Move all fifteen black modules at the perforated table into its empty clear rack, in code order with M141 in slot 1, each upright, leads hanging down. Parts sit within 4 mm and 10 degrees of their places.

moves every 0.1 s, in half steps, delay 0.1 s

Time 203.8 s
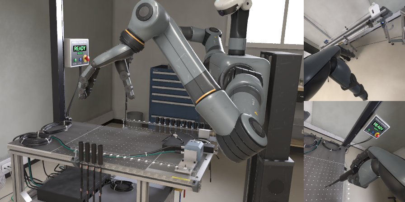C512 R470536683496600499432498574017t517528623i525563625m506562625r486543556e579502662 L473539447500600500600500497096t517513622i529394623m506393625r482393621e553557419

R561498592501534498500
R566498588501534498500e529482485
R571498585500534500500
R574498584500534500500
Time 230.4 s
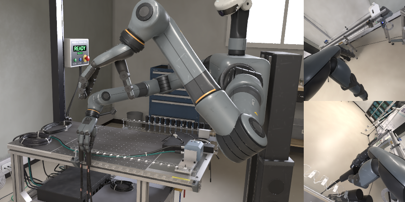C512 R432625576498600499465498406017t516529623i525563625m506563624r487541558e518562638 L473539447500600500600500497096t517513622i529394623m506393625r482393621e553557419

Rt503522492i499486495m500489495r500501499
Rt503521493r500501499
Rt503520494i499487496m500490496r500501499
Rt503521493
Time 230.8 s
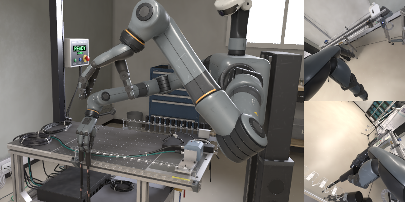C512 R432625576498600499465498406017t517529623i525563625m506562624r486542557e518563638 L473539447500600500600500497096t517513622i529394623m506393625r482393621e553557419

hold
hold
hold
Rt503523492i499486495m500490495
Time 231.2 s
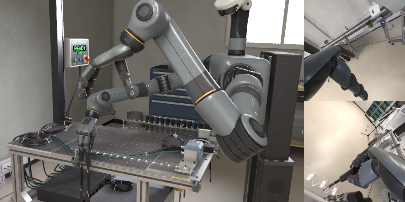C512 R432625576498600499465498406017t517529623i525563625m506562624r486543556e518563638 L473539447500600500600500497096t517513622i529394623m506393625r482393621e553557419

hold
hold
Rt503524492i499486495m500489496
Rt503525491i499485495
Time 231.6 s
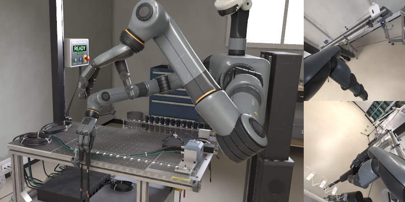C512 R432625576498600499465498406017t517529623i525563625m506562624r486543556e518563638 L473539447500600500600500497096t517513622i529394623m506393625r482393621e553557419

Rm500489495
hold
Rt503524492i499486495m500489495
hold
